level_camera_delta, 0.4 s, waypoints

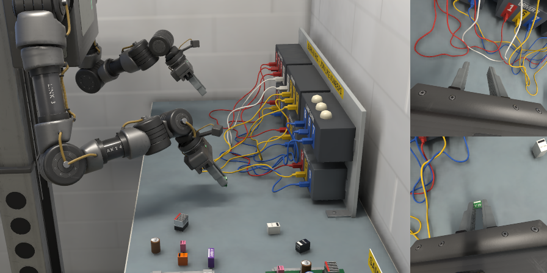R 32 747 1386, 59 81 1, 2 0 -100, 14. L -23 651 1848, 62 78 -4, 6 -10 -99, 37. Base. Camera 813, -1 41 91, 100 2 0

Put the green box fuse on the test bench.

R522537490500500500495 L499500502500500500500 B500500500
